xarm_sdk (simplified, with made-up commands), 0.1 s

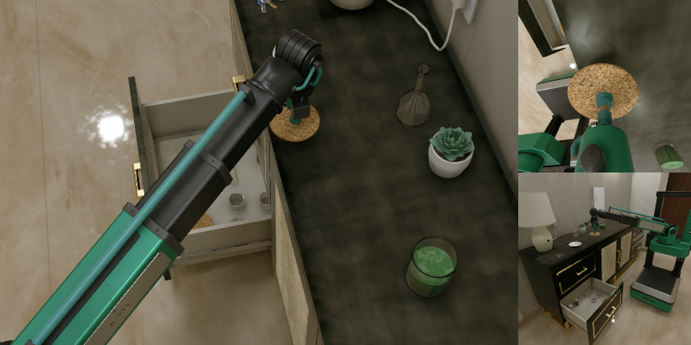R 494 -548 838, 0 1 -100, 3 -100 -1, 0. Camera -344 -332 1989, 53 -9 -84, -20 -98 -2
arm.set_servo_cartesian([493.8, -548.4, 838.1, -179.7, -0.3, 1.7])
arm.set_gripper_position(0)

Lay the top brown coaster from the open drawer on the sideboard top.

arm.set_servo_cartesian([464.4, -595.4, 823.8, -180.0, 0.2, -0.1])
